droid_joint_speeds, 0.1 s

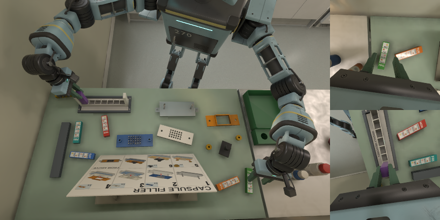R joints 122 46 -89 58 -75 97 -97, 605 -387 110, -9 24 -97, 94 35 0, 19. L joints 104 42 -58 56 -117 86 17, 693 445 81, 31 5 -95, 14 -99 -1, 46. Torso joints 395. Base. Camera 849 62 799, -40 -8 -91, -32 94 6

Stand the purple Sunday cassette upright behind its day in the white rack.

[-0.04, 0.01, 0.00, 0.02, -0.01, -0.04, -0.01, 0.87, 0.00, 0.00, 0.00, 0.01, 0.00, 0.00, 0.00, 0.58, 0.000, 0.000, 0.000, 0.00]
